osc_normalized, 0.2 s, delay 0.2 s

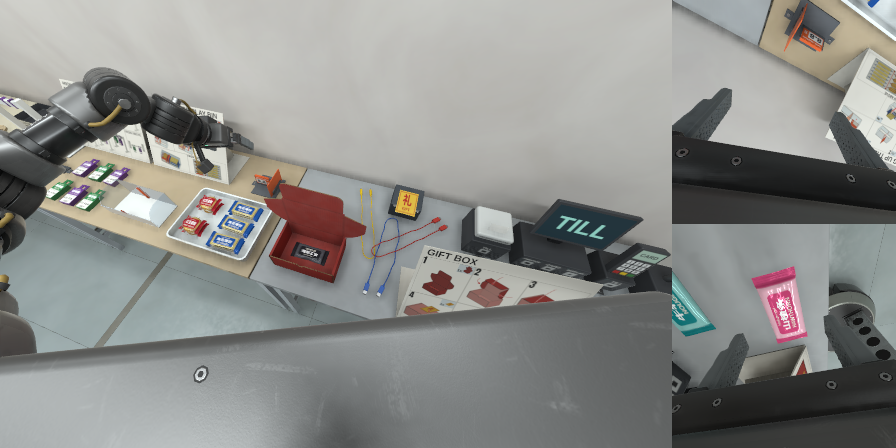R 44 -735 107, 7 19 -98, -93 37 0, 85. L 684 252 352, 57 -21 -79, 19 97 -12, 110. Base. Camera 118 -6 799, 52 -5 -86, -9 -100 0

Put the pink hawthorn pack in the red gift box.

[0.030, 0.057, -0.177, -0.033, 0.016, 0.031, -0.45, 0.000, 0.000, 0.000, 0.000, 0.000, 0.000, -1.00, 0.000, 0.000, 0.000]
